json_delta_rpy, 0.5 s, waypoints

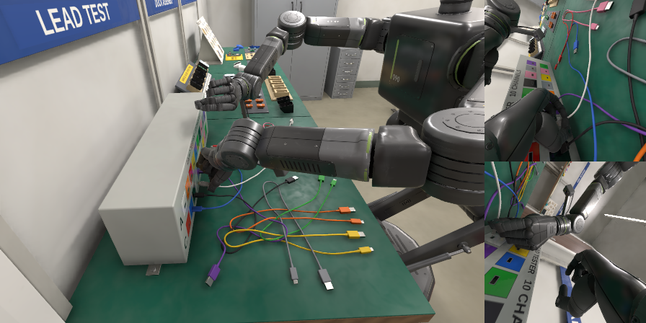R 659 128 206, 89 45 1, -44 87 23, 10, tips 18 29 106, 17 65 108, 6 44 74, -10 40 66, -21 39 60. L 641 200 27, 49 1 -87, -3 100 0, 0, tips 17 -41 107, 19 -53 108, 6 -45 63, -10 -43 56, -22 -42 51. Base. Camera 571 688 431, -2 -83 -56, -100 4 -2

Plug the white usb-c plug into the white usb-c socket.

{"right": {"position": {"x": -0.2, "y": 0.1, "z": 0.3}, "thumb": {"thumb_x": 0.0, "thumb_y": 0.1, "thumb_z": 0.0}, "index": {"index_x": -0.5, "index_y": -0.4, "index_z": -0.5}, "middle": {"middle_x": -0.1, "middle_y": 0.1, "middle_z": 0.3}, "ring": {"ring_x": 0.0, "ring_y": 0.0, "ring_z": 0.1}, "little": {"little_x": 0.2, "little_y": 0.0, "little_z": 0.1}}, "left": {"position": {"x": 4.5, "y": 0.0, "z": -0.3}, "rotation": {"roll": 0.1, "pitch": -0.1, "yaw": 0.0}, "thumb": {"thumb_x": 3.0, "thumb_y": -19.5, "thumb_z": -14.0}, "index": {"index_x": 4.0, "index_y": 17.6, "index_z": -13.0}, "middle": {"middle_x": 0.0, "middle_y": 0.5, "middle_z": 0.7}, "ring": {"ring_x": -0.1, "ring_y": -0.2, "ring_z": -0.1}, "little": {"little_x": 0.3, "little_y": 0.0, "little_z": -0.1}}, "base": {"forward": 0.0, "left": 0.1, "turn_left": 0.0}}
